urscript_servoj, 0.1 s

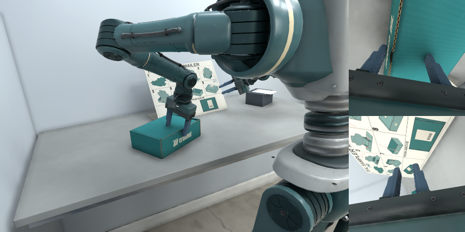R joints 50 57 -70 94 -118 11 94, 597 -221 140, 76 51 -41, -31 -27 -91, 24. L joints 92 36 -121 112 61 -65 15, 445 159 75, 29 9 -95, 90 31 30, 75. Torso joints 491. Base. Camera -290 591 421, 82 -47 -33, -52 -85 -7
servoj([0.8642, 1.0008, -1.2285, 1.6368, -2.0635, 0.1843, 1.6359]) # right
rq_move(199) # right
servoj([1.6101, 0.6224, -2.1053, 1.9507, 1.0639, -1.1330, 0.2680]) # left
rq_move(82) # left
set_torso([0.491])
set_base([0.000, 0.000, 0.0000])

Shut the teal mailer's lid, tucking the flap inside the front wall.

servoj([0.7692, 1.1175, -1.1736, 1.6742, -2.0232, 0.0815, 1.6094]) # right
servoj([1.6046, 0.6226, -2.1063, 1.9417, 1.0757, -1.1243, 0.2563]) # left
rq_move(83) # left
set_base([0.000, 0.000, 0.0002])
